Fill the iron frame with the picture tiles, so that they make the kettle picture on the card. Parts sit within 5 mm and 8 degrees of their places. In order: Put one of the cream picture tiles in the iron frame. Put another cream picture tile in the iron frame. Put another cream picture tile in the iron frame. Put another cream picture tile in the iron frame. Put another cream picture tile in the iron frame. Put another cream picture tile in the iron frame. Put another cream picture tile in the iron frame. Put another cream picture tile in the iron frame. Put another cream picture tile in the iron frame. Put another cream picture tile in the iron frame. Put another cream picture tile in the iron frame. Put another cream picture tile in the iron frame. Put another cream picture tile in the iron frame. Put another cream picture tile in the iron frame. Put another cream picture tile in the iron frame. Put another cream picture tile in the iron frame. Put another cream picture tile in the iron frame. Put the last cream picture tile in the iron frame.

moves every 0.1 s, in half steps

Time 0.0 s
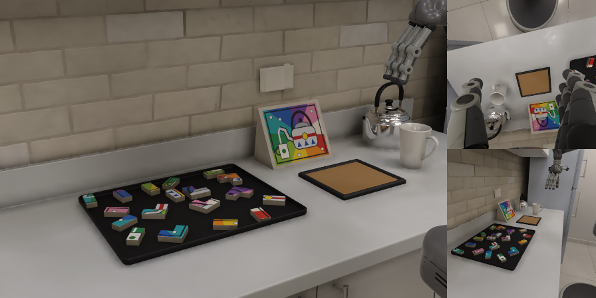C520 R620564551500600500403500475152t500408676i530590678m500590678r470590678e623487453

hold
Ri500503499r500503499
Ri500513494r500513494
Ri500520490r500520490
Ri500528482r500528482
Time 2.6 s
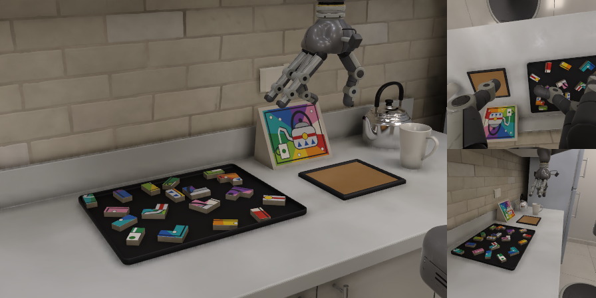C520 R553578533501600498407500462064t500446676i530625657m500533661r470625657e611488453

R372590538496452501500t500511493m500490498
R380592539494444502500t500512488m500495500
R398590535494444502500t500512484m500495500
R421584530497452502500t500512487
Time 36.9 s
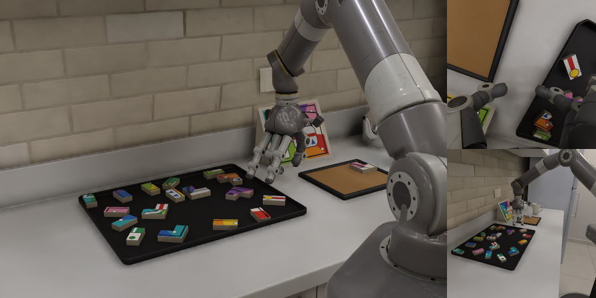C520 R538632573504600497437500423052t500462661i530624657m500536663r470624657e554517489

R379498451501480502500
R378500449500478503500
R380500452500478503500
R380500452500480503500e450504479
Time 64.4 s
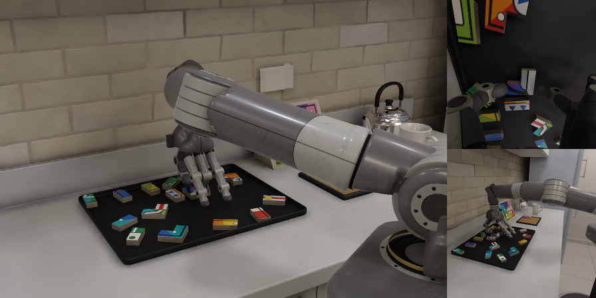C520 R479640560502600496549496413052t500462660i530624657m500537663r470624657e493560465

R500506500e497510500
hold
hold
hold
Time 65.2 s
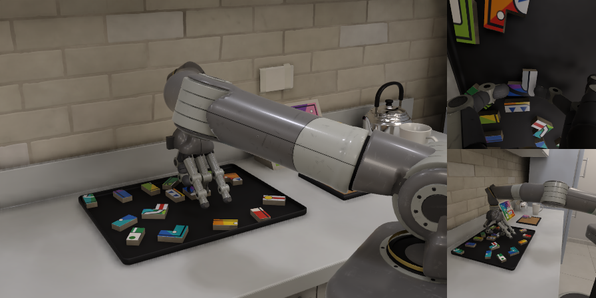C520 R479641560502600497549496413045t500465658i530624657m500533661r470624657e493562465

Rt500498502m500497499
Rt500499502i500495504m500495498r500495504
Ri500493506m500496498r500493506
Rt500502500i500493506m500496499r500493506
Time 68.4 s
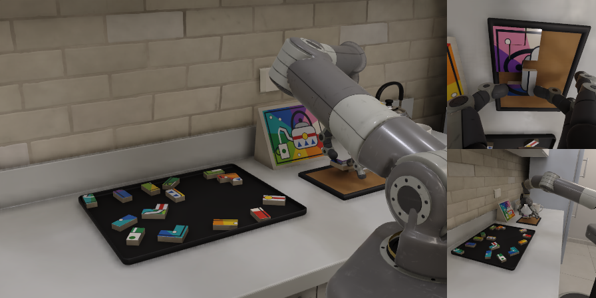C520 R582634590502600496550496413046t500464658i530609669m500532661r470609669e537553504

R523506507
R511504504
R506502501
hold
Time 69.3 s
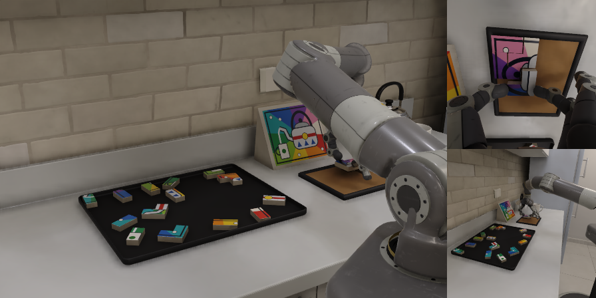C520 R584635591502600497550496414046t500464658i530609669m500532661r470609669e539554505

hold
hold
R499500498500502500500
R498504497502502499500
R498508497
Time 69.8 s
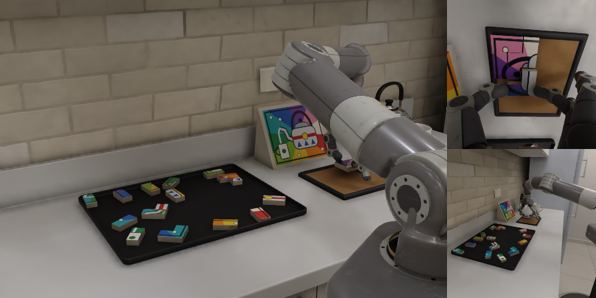C520 R584636591502600497550496413046t500464658i530609669m500532661r470609669e538555505

R499510498
R502510503
R504510505
R501508502
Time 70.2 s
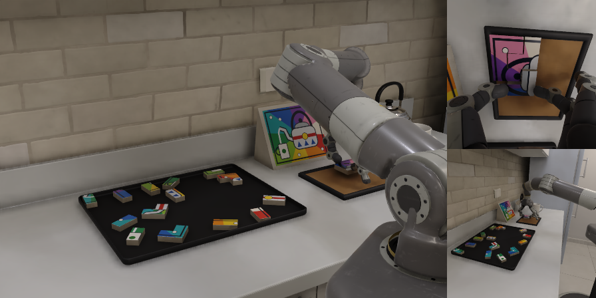C520 R584638591502600497550497413046t500464658i530609669m500532661r470609669e538556506

R500506500
hold
R502502499
hold
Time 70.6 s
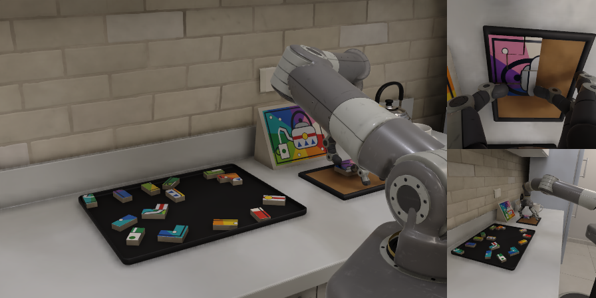C520 R584639591502600497550497413046t500464658i530609669m500532661r470609669e538556506

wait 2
Rt500501500m500498500
Rt500501500m500499500
Rt500499502m500502500
Rt500498504m500503500
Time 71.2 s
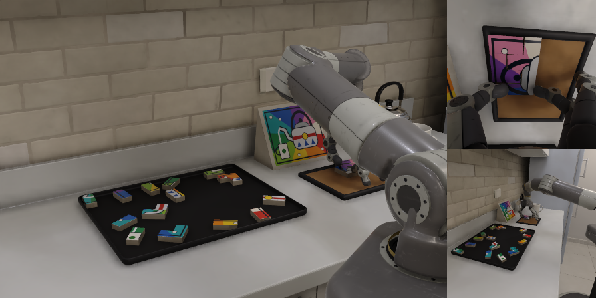C520 R584639591502600497550497413045t500464659i530609669m500532661r470609669e538556506

Rt500498502i500504498m500504502r500504498
Ri500510493r500510493
Ri500512491r500512491
Ri500510492r500510492
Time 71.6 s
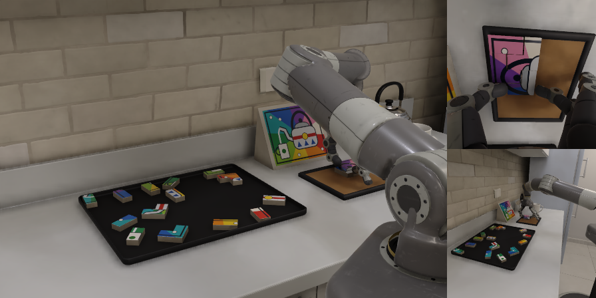C520 R584639591502600497550497413051t500462661i530616664m500536663r470617664e538556506

R500494500i500507494r500507494
R500486500i500504496r500504496
R494480499i500503497r500503498
R482476497500498500500
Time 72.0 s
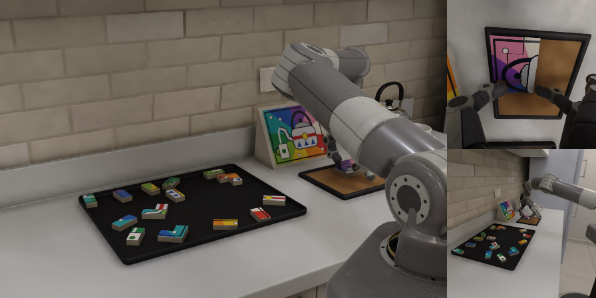C520 R584636591502600497550497413051t500462661i530623658m500536663r470623658e538555505

R462476494500494497500
R441480493502488496500
R414486489503484495500
R394492485503482495500
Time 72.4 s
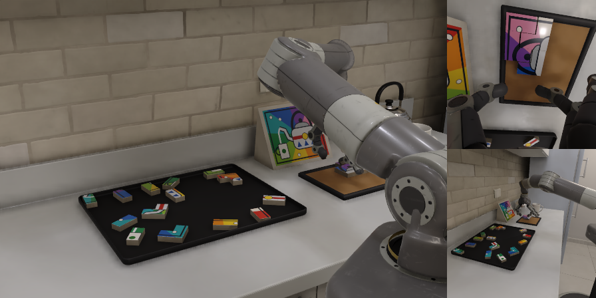C520 R574632590504600499555497417051t500462661i530624657m500536663r470624657e530552500

R377494483505480493500
R368498482505478493500
R364500480505476493500e428508442
R364500480505476493500
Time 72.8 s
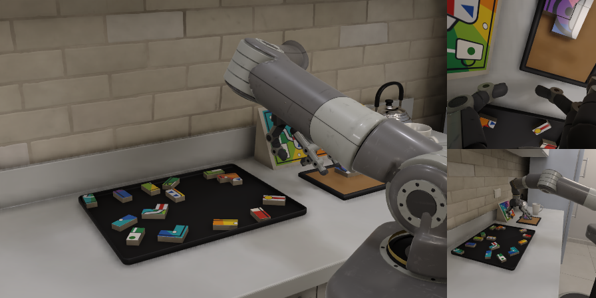C520 R543631586510599505569497428051t500462661i530624657m500536663r470624657e513551487

R364500480505476493500
R364500480506476495500
R367500481506476495500
R364500480508476497500
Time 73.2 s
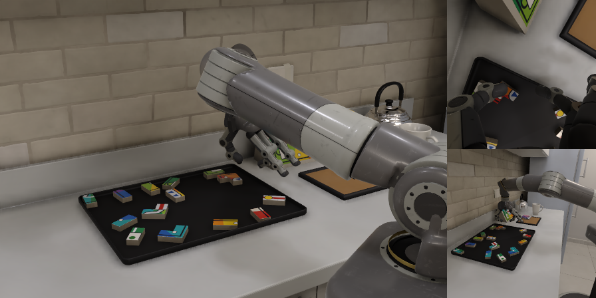C520 R513631582513599511581496442051t500462661i530624657m500536663r470624657e502553476

R364502480508476497500
R364504480508476497500
R373508481508476497500e473530473
R384512483506478498500
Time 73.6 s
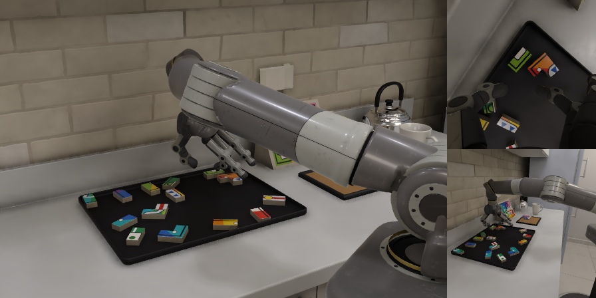C520 R483632577513597519590496458051t500462661i530624657m500536663r470624657e495559468

R403514488507482499500
R424514491506486501500
R445514492503490500500
R465512495503494500500
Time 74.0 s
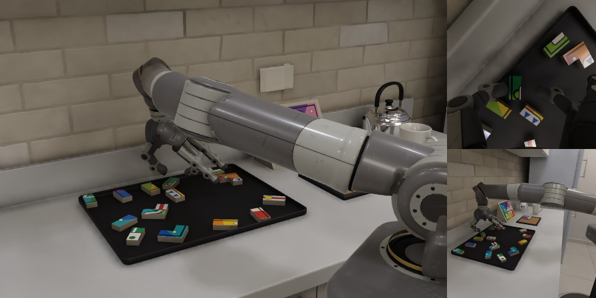C520 R465635575513596524595496468051t500462661i530624657m500536663r470624657e493564467

R480508498
R492504499501498502500
R497502500
hold
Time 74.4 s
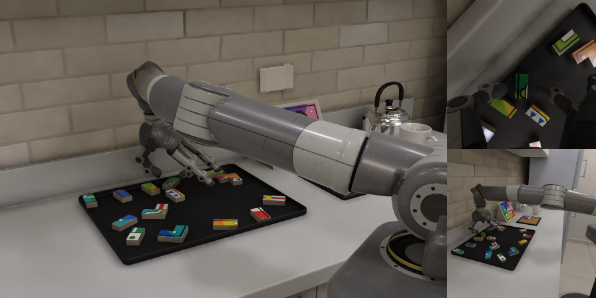C520 R463637575512596525595496469051t500462661i530624657m500536663r470624657e493565467

hold
hold
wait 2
R503504500t500508497m500492497
R506510498t500512497m500488497
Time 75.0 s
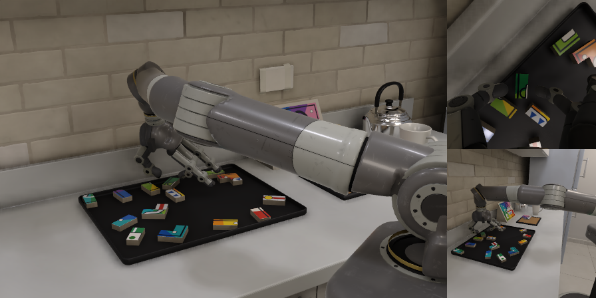C520 R463637575512596525595497469045t500465660i530624657m500533661r470624657e493565466

R504514499m500489498
R502514499
R500514500t500505499i500500501m500499499
R500510500t500504499i500495504m500498498r500495504
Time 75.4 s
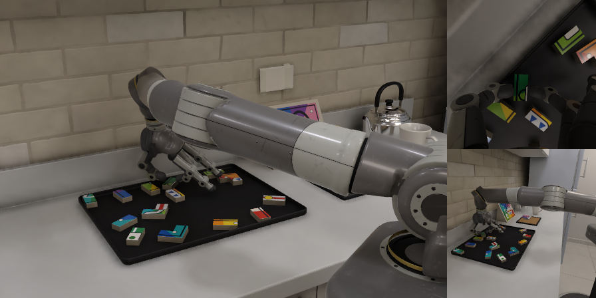C520 R463641575512596525595496469028t500474658i530625657m500525660r470624657e492566466

R500506500t500499500i500500501m500498499r500499500
R500504500t500499499i500496504m500496499r500496503
Rt500499500i500494505r500494505
Rt500499500i500502498m500501501r500503498
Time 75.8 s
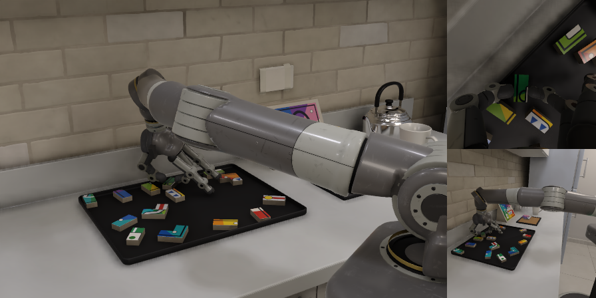C520 R463641575512596525595496469024t500474657i530619662m500521659r470619662e492567466

Rt500500501
Ri500506495
Rt500504501m500497501
Rt500506500
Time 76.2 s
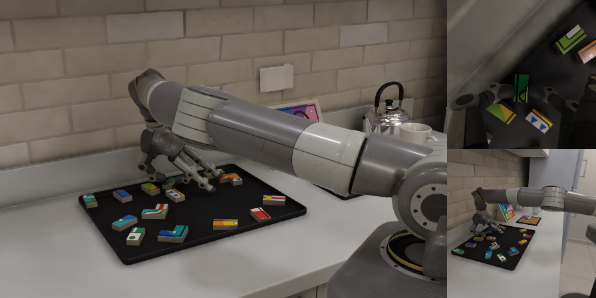C520 R463641575512596525595497469024t500475658i530625657m500522660r470624657e492567466

Rm500495500
Rt500504500m500495500
Rt500499499m500499499
Rt500500499i500497502m500497498r500497503
Ri500495504r500494505
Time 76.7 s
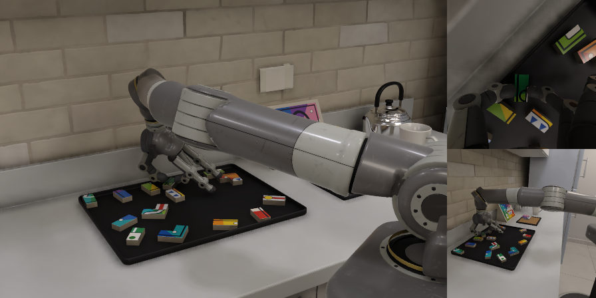C520 R463641575512596525595497469019t500477658i530624658m500520660r470624658e492566466

Rt500502499i500494505m500496499
R500498500i500492506m500497499r500495504
Ri500492506r500494504
R500496500i500493505r500494504
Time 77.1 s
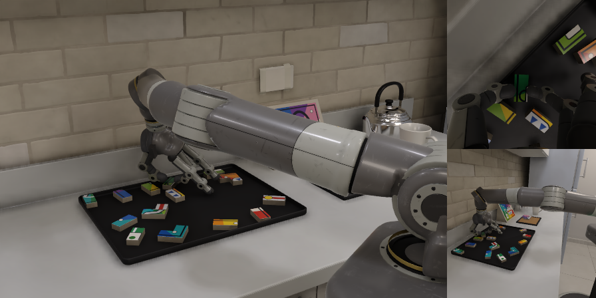C520 R463641575512596525595497469019t500477658i530615664m500520660r470617663e492566466

Ri500495504r500495504
R500494500i500497502r500496503
R500490500
R500482500
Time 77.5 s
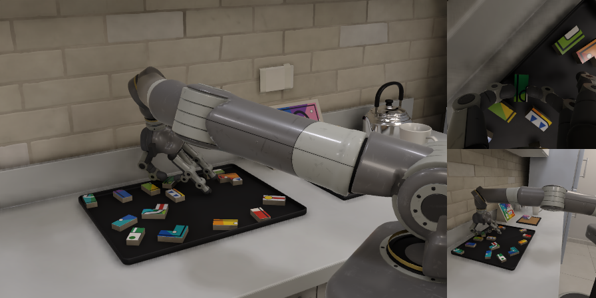C520 R463640575512596525595497469019t500477658i530610668m500520660r470611668e492566466

R500478500
R503478500
R513480497500498500500
R526480497500496500500
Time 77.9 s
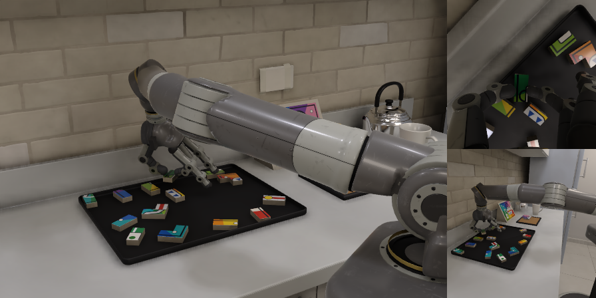C520 R464635575512596525595497470019t500477658i530610668m500520660r470610668e493563465

R546482497500490500500
R572486497500484500500e495462471
R597490494500480500500
R619494492499476498500
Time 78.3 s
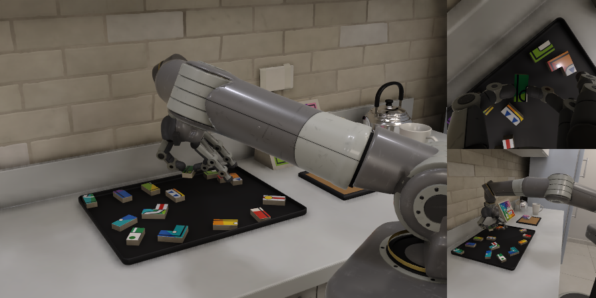C520 R479632574508596527598497481019t500477658i530610668m500520660r470610668e492554459

R631498490499472498500
R636498491500470500500
R639498491499470498500e542428510
R641498490499470498500e550434521
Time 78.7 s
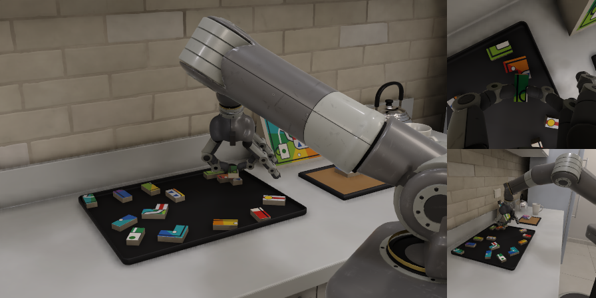C520 R509632572502596528600497504019t500477658i530610668m500520660r470610668e499537458

R637500493499470498500
R639500491499470498500
R639500491500470500500i500499501r500499500
R636502491500472500500
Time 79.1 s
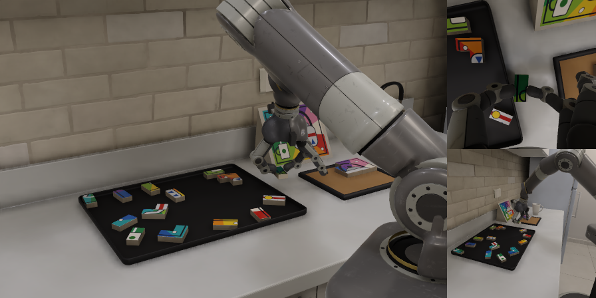C520 R539632570495596527596497527019t500477658i530610668m500520660r470610668e516522467

R626504491499474498500
R612506493499476498500e569476542
R589508496500480500500e556486535
R569508496500484500500
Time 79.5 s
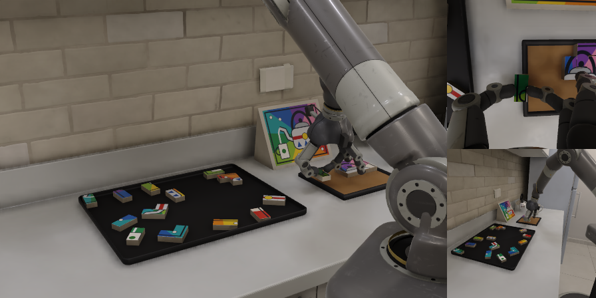C520 R564634568490596526590497544019t500477658i530610669m500520660r470609668e532516476

R546506497500490500500
R527504499502494499500
R514502499
R507500499499500498500
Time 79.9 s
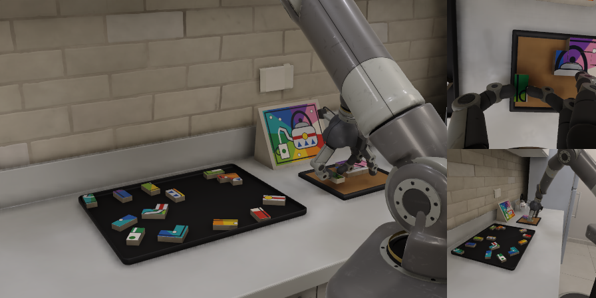C520 R571635568489596526587496550019t500477658i530610669m500520660r470609668e537515478

hold
R500500500
hold
hold
R500500500
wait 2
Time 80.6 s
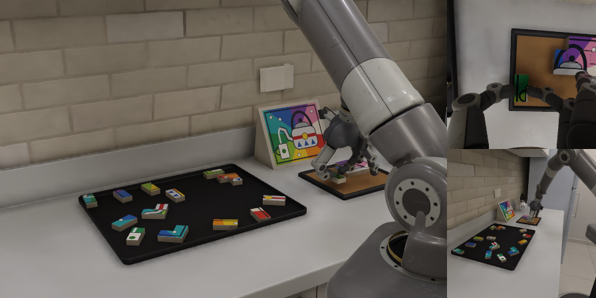C520 R572635568490596525587496549019t500477658i530610669m500520660r470609668e537515479

R500506500i500501499r500501500
R500512500501500502500i500502498r500502499
R500514500t500501499i500503498m500498499r500503498
R502514499i500504498r500503498
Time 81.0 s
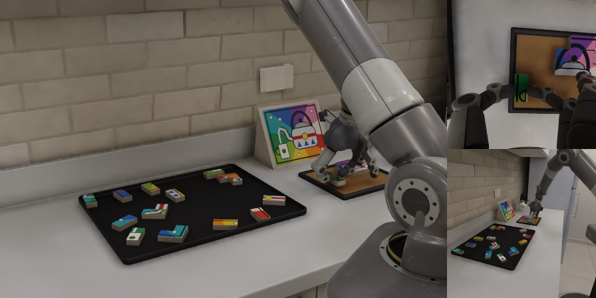C520 R572637568489596526587497549019t500477658i530611667m500520660r470611667e537516480

R500514500i500504498r500503498
R500512500i500502498r500503498
R500508500i500504496r500503498
Ri500504497
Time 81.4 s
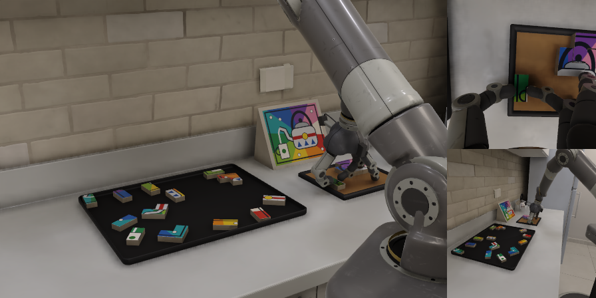C520 R572640568489596526587497549019t500477658i530615665m500520660r470615665e537517481

R500502500i500502498
R500500500r500501499
hold
hold
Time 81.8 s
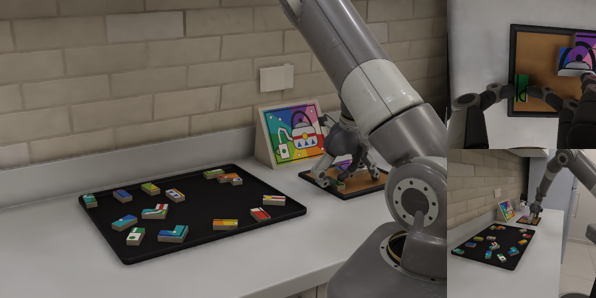C520 R572640568489596526587497549019t500477658i530616663m500520660r470616664e537517481

Rt500501500i500501500m500499500r500501499
Rr500501500
Rt500499500i500499500m500501500r500500501
Rt500497500m500502500
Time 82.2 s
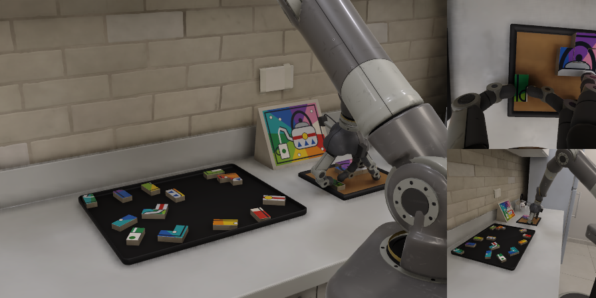C520 R572640568489596526587497549020t500477658i530616664m500520660r470618663e537517481

Rt500496500i500499500m500504500r500498501
Rt500490501i500504497m500510500r500502498
Rt500486502i500505496m500515502r500506495
Ri500506496r500507494
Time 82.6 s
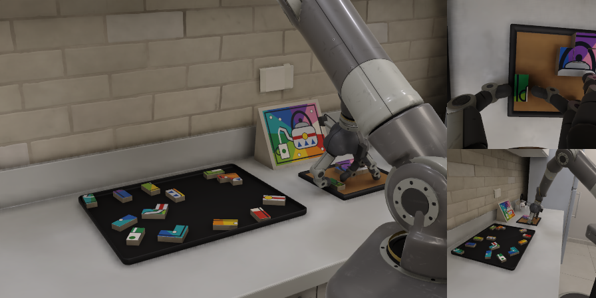C520 R572640568489596526587497549041t500467659i530619661m500531661r470620661e537517481

Rt500492502i500505496m500508502r500506495
Ri500504497
hold
hold
R500498500
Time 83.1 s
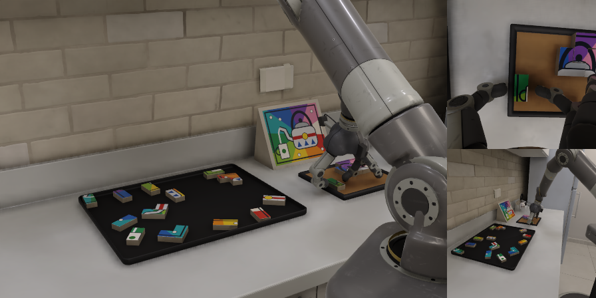C520 R572640568489596526587497549052t500461660i530624657m500536663r470624657e537517481

R500490500
R499482498
R492478493499494498500
R483476485498486497500
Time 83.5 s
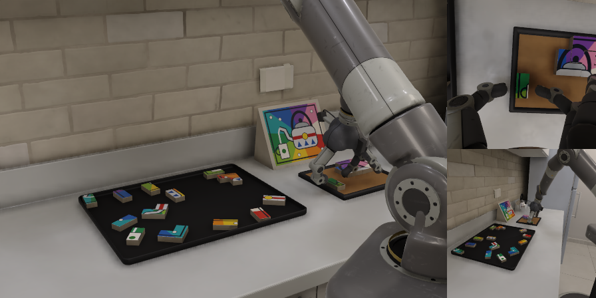C520 R571636567489596525585496552052t500461661i530624657m500536663r470624657e537515479

R467478475498474497500
R453482463495464497500
R436488449492450493500
R423494439490438490500
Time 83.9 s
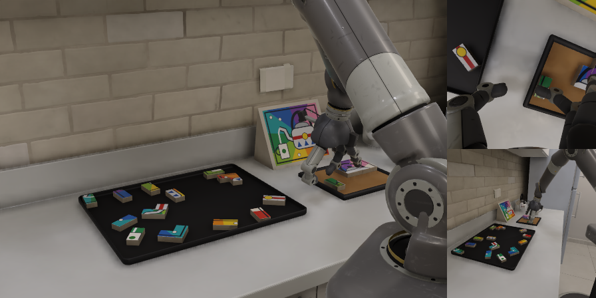C520 R559633557486598517564496577052t500461661i530624657m500536663r470624657e537509472

R412498432490432487500e484478457
R407500428493430488500e480480452
R406502427494428487500
R409504427494428487500
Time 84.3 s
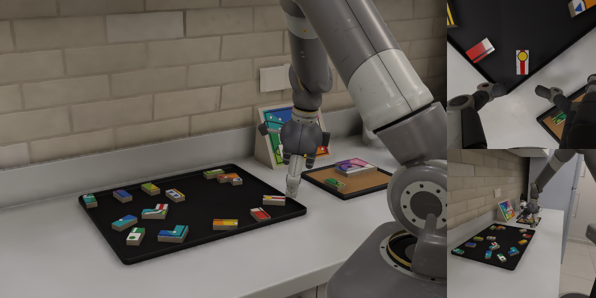C520 R541633543489599507521495598052t500461661i530624657m500536663r470624657e534504461

R415506432497434487500
R424510440498442488500
R440512451500452490500
R456512464499464493500
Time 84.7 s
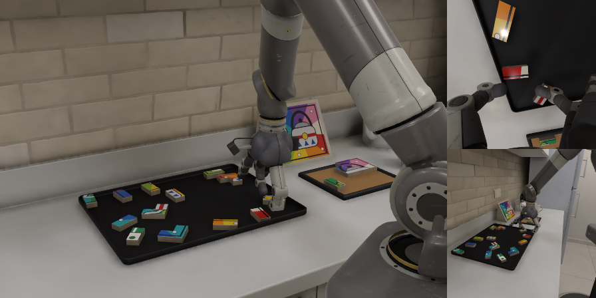C520 R524635529497600503472496596052t500461661i530624657m500536663r470624657e531502452

R470510475499476496500
R480508485500486497500
R488506492
R495502497500498500500
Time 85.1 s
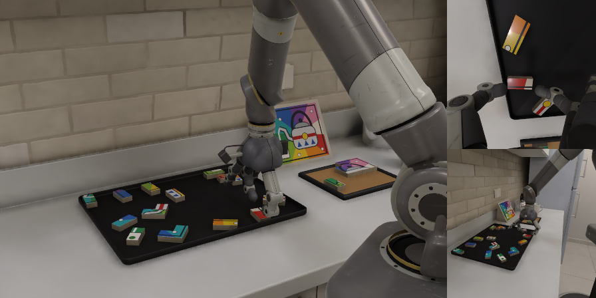C520 R520637526499600503463497593052t500461661i530624657m500536663r470624657e529502450

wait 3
R500500500
hold
hold
R503506500
R504510499
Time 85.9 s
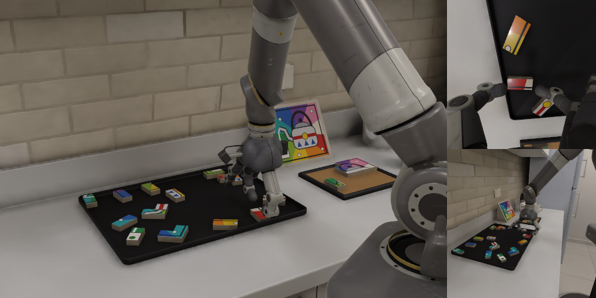C520 R520637526499600503463497593052t500461661i530624657m500536663r470624657e529502451

R504514499
R502514499
R500512500
R500510500
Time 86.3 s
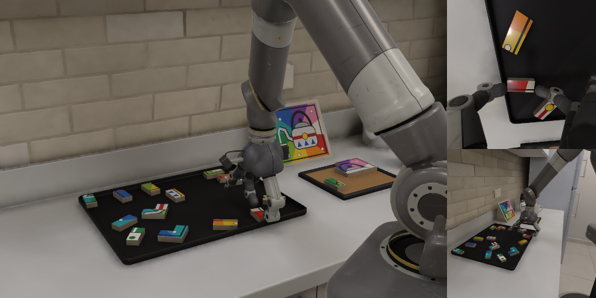C520 R520640526499600503463497593052t500461660i530624657m500536663r470624657e529503452

R500508500t500501499
hold
hold
Rt500499501
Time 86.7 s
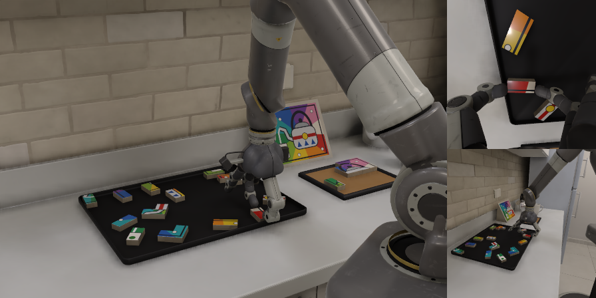C520 R520640526499600502463497593051t500462659i530624657m500536663r470624657e528504452

Rt500499502
Rt500499503
Rt500504500m500496498
Rt500505499m500495497
hold
Rm500497499
Rt500499501m500497499
Rt500500501i500494505m500495499r500496503
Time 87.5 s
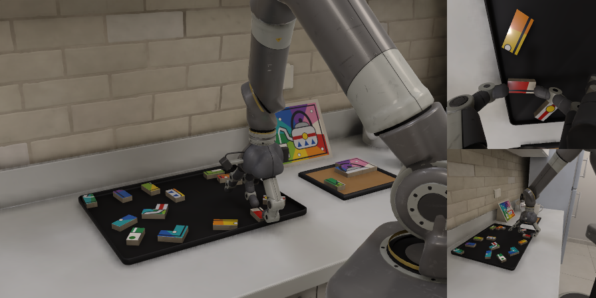C520 R520641526499600503463497593046t500464658i530624657m500533661r470624657e528504452

Ri500493506r500494505
Ri500493506r500493506
Rt500501500i500492506r500492506
R500502500t500501499r500493505
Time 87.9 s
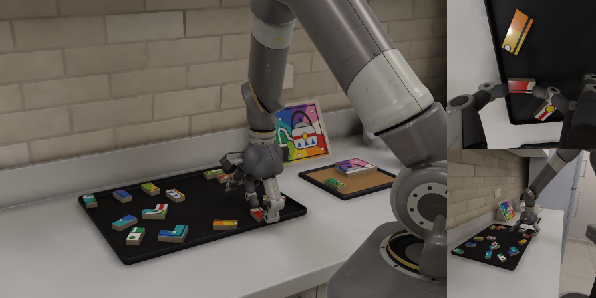C520 R520640526499600503463497593042t500464658i530617664m500529660r470617663e528504452

R500500500t500502499i500495504m500498499
Ri500496503r500496503
R500496503t500503499m500497499r500497502
R498496507t500503500i500499500m500497500r500497502
